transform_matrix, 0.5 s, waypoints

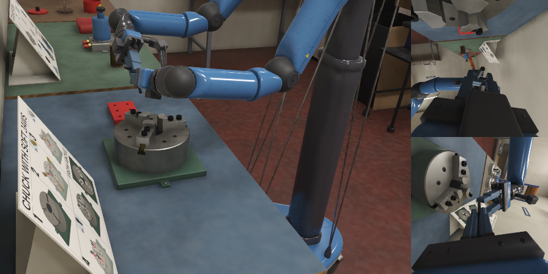R 619 94 243, -6 92 -39, -36 35 87, 7. L 614 144 235, 26 -91 -32, 94 16 30, 30. Base. Camera 791 1251 685, -28 -83 -49, -96 29 6
right matrix: -0.930 -0.363 -0.062 0.619 -0.197 0.347 0.917 0.094 -0.311 0.865 -0.394 0.243; gripper: 0.007
left matrix: 0.225 0.939 0.259 0.614 0.384 0.159 -0.910 0.144 -0.895 0.304 -0.325 0.235; gripper: 0.030
base: 0.000 0.000 0.000

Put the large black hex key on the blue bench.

right matrix: -0.930 -0.362 -0.063 0.620 -0.197 0.347 0.917 0.094 -0.309 0.865 -0.394 0.244; gripper: 0.029
left matrix: 0.225 0.939 0.261 0.614 0.385 0.160 -0.909 0.144 -0.895 0.305 -0.325 0.235; gripper: 0.000
